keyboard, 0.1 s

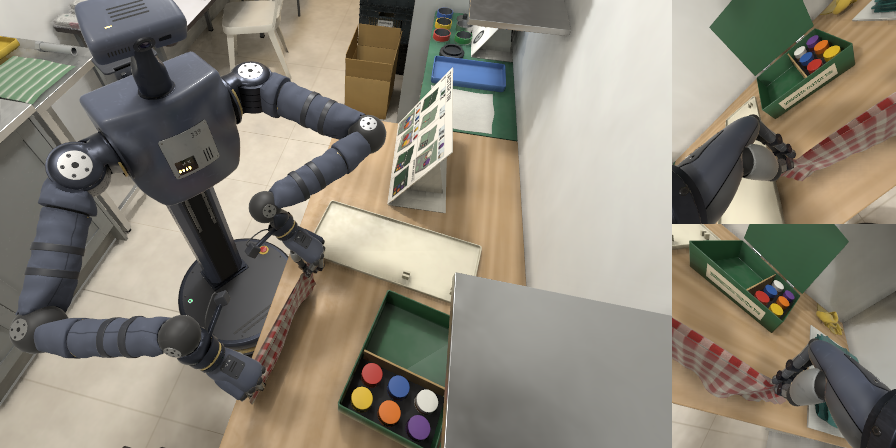R -182 876 222, -1 100 0, 93 0 -38, 0, tips 13 38 125, 24 46 124, 5 48 125, -10 43 56, -22 41 51. L -72 877 494, -1 100 0, -93 -1 38, 0, tips 15 -39 125, 24 -50 126, 6 -50 126, -10 -43 55, -22 -42 51. Base. Camera 1002, 0 81 59, 100 0 0

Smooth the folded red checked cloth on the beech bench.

R> a17 r7 w7 L> a18 r7 w7
